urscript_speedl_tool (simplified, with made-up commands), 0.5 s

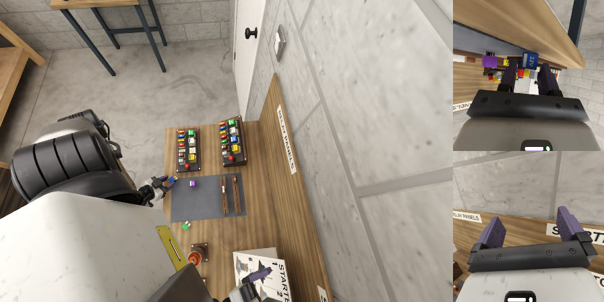R 117 513 -166, 83 -38 42, 38 -17 -91, 94. L -283 871 177, 53 64 55, -72 0 70, 39. Base. Head 56 69. Camera 906, 0 93 36, 100 0 0

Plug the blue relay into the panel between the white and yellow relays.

right: speedl(in_tool([0.000, 0.000, 0.000, 0.00, 0.00, 0.00]), a=5)
right: rq_move(0)
left: speedl(in_tool([0.016, 0.000, 0.012, 0.00, 0.00, 0.00]), a=5)
left: rq_move(149)
set_base([0.000, 0.000, 0.000])
set_head([0.00, 0.00])
